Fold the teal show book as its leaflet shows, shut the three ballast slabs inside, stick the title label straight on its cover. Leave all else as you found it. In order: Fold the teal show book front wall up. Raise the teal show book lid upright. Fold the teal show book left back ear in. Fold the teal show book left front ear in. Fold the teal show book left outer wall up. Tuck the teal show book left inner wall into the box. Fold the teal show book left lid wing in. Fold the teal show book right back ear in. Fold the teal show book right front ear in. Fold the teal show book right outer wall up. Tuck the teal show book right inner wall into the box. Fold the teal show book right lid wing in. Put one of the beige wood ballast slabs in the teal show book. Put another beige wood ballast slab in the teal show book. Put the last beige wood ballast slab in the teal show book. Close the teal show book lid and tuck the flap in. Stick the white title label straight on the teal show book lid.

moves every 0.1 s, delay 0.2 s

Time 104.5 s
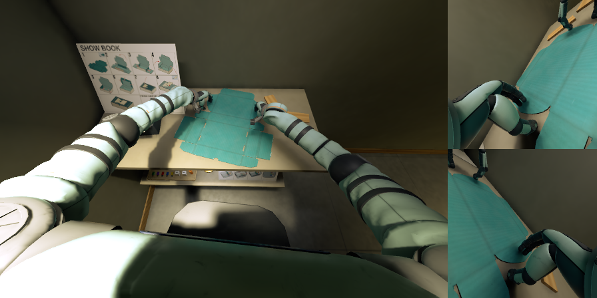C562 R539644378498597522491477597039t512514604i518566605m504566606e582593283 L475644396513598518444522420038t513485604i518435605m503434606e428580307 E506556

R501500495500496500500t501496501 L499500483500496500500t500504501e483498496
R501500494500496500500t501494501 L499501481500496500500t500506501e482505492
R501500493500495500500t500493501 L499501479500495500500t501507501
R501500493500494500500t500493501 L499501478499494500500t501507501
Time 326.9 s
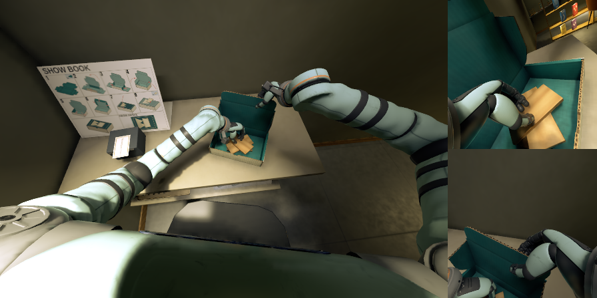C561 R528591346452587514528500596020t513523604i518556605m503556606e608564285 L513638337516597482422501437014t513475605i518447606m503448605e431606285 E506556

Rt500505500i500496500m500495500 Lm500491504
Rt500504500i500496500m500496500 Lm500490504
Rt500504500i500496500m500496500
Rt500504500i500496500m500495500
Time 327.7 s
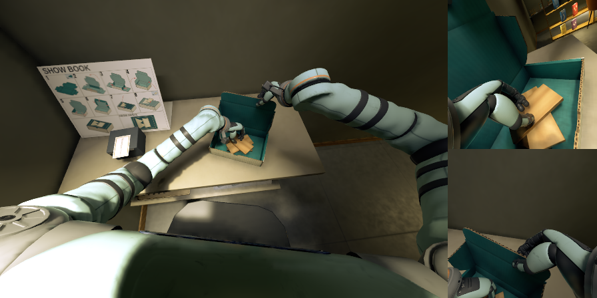C561 R528591346452587514528500596002t513532605i518547605m503546606e608564285 L513638337516597482422501437015t513475605i518447606m504448605e431606285 E506556

Rt501510496i499495497m500494498
Rt502520492i499490495m500492497 Lm499489505
Rt503526488i499487493m501491496
R500499500501500500500
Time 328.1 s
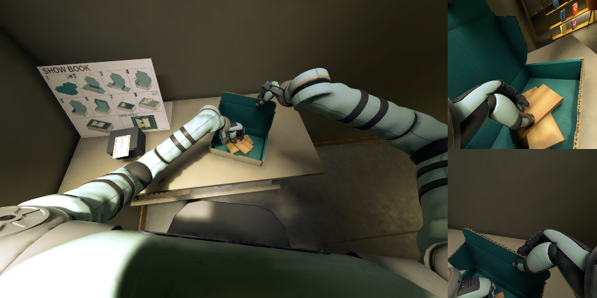C561 R528590346452587514528500596000t513532605i518544605m503546605e608564285 L513638337516597482422501437015t513475605i518447606m503447605e431606286 E506556

R500499500507500498500
R499498499514500496500
R498499498516500495500
R498499498516500495500
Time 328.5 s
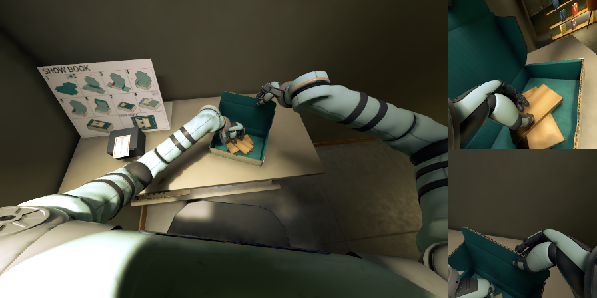C561 R528591346453586518528495596000t514534605i523543604m504544605e608565284 L513637337516597482422501437014t513475605i518447606m503448605e431606285 E506556

R498500499517500495500 Lm500488504
R498500499517499496500i493487493
R498501499517499496500
R498502499517500495500e498514493
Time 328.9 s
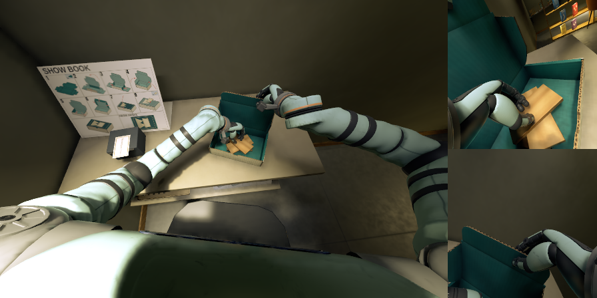C561 R528591347460583539527470591000t515534605i523544605m504543605e608572281 L513637337516597482422501437015t513475605i518447606m503448605e431606286 E506556

R499502499517500495500 Lm500488505
R499504500517500495500t502522489i496483491
R499506501516500495500
R499508501516500495500e497512494 Lm499488504
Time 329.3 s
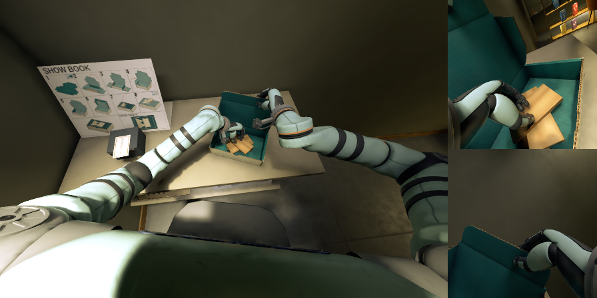C561 R528591347465573559524446581000t515536604i520547605m504544605e608578278 L513638338516597482422501437015t513475605i518447606m504447605e431606286 E506556

R498510499517500495500t500520490e496512494
R498513497516500495500t500519491i496482492e495514492
R498516498516500495500t500520490i496483493e494515493
R498518499516500495500e493514494
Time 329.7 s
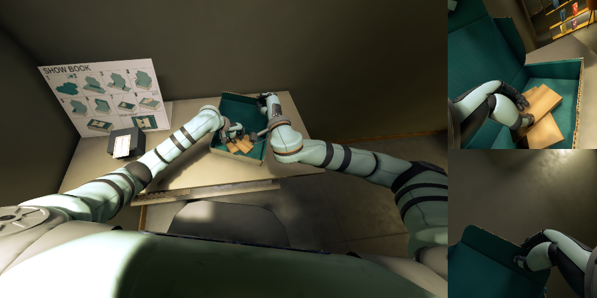C561 R528592347470558576519426564000t516537603i520548605m504545605e607583275 L513637338516597483422501437015t513475605i518447606m503446605e431606286 E506556

R499518501515500495500e492513496
R501518503515501495500e492512497 Lm500490504
R501520504515501495500e490512499
R501519505514500495500 Lm500491504
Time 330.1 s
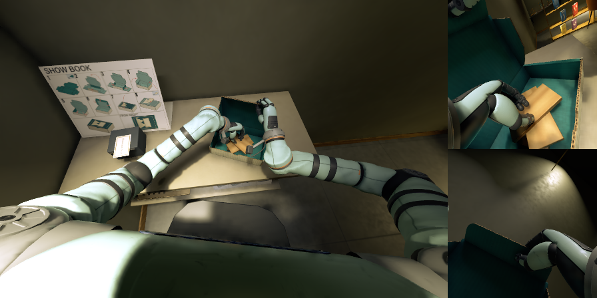C561 R528595346473539588513411543000t515543601i514551606m504550607e605588273 L513638338516597483422501437016t513475605i518447606m503445605e432606287 E506556

R501515505507499497500t501513493i503478491m500484493
hold
Lm500491504
R500506502
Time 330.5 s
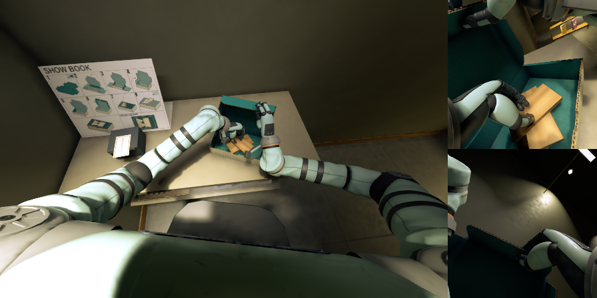C561 R528599346476521595507403523000t514542602i514552607m504553608e602591273 L513637338516597483422501437015t513475605i518447606m503446605e432606287 E506556

hold
hold
Rt502517490i499480492
hold
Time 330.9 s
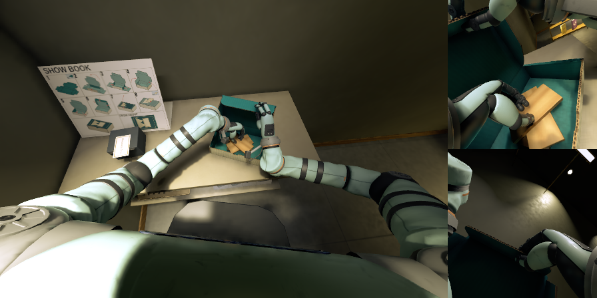C561 R528599347476521595507403523000t514541602i517551606m504553608e602591272 L513637338516597483422501437015t513475605i518447606m504446605e431606286 E506556

R499502501497500501500
R499499499496500501500
R499498499495500501500
R499497499495500501500t502514493i500486495m500489496
R499498499t500505498i500495499m500497499 Lm499490504
